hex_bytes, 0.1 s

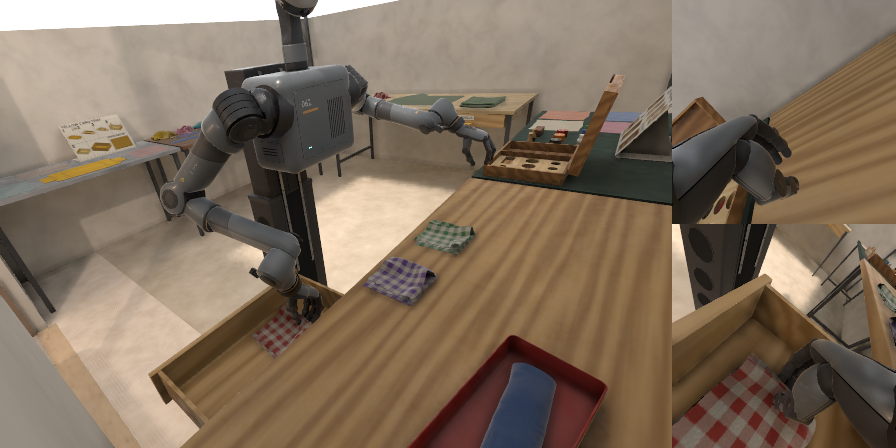R -170 666 705, -14 97 -18, 62 23 75, 12, tips 17 35 122, 25 63 124, 6 64 124, -14 64 122. L 464 416 1145, 18 98 -11, -87 21 44, 28, tips 17 -25 124, 26 -69 125, 6 -69 125, -15 -69 121. Base. Camera 1379, -5 47 88, 99 11 0

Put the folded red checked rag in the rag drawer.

8048077F87E97FC8019E68008008008008008008008008007FB81B7F5800800800800800800B55800800800800800800800800800800800800800800800
